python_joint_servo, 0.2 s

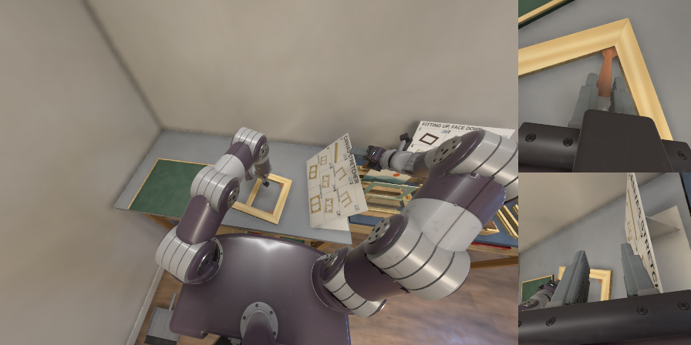R joints 35 14 35 93 -99 -46 -90, 526 -317 347, 69 39 -62, 4 -87 -50, 40. L joints -19 63 16 86 88 -35 -25, 535 163 83, 40 48 -79, 76 -65 -2, 19. Torso joints 881. Base. Camera 15 8 885, 55 9 -83, 15 -99 0
right.servo_j([0.602, 0.240, 0.611, 1.619, -1.726, -0.797, -1.563])
right.gripper.move(0.040)
left.servo_j([-0.329, 1.094, 0.287, 1.505, 1.541, -0.616, -0.442])
left.gripper.move(0.019)
torso.move(0.881)
base.move(0.000, 0.000, 0.000)

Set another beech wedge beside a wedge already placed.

right.servo_j([0.603, 0.240, 0.611, 1.619, -1.728, -0.799, -1.563])
left.servo_j([-0.326, 1.178, 0.305, 1.428, 1.486, -0.616, -0.386])
left.gripper.move(0.000)
